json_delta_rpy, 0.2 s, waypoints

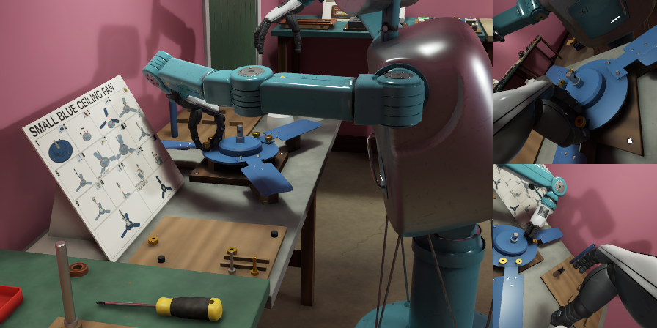R 468 -230 272, 0 0 -100, 97 26 0, 86, tips 15 -4 124, 21 97 125, 4 98 125. L 610 15 80, 0 0 -100, 73 68 0, 29, tips 15 -25 125, 24 -69 125, 6 -69 125. Base. Camera 146 1512 616, 22 -91 -36, -97 -23 -2

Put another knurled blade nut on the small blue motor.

{"right": {"position": {"x": -0.2, "y": 0.0, "z": 0.2}, "thumb": {"thumb_x": 0.1, "thumb_y": -0.5, "thumb_z": 0.0}, "index": {"index_x": -0.1, "index_y": -0.6, "index_z": 0.0}, "middle": {"middle_x": 0.0, "middle_y": 0.4, "middle_z": 0.0}}, "left": {"position": {"x": -0.2, "y": 6.7, "z": 17.0}, "rotation": {"roll": 0.0, "pitch": 0.0, "yaw": 2.0}, "grip": 0.29, "thumb": {"thumb_x": -0.2, "thumb_y": -0.3, "thumb_z": 0.0}, "index": {"index_x": 0.0, "index_y": 0.9, "index_z": 0.0}, "middle": {"middle_x": 0.0, "middle_y": 0.3, "middle_z": 0.1}}}
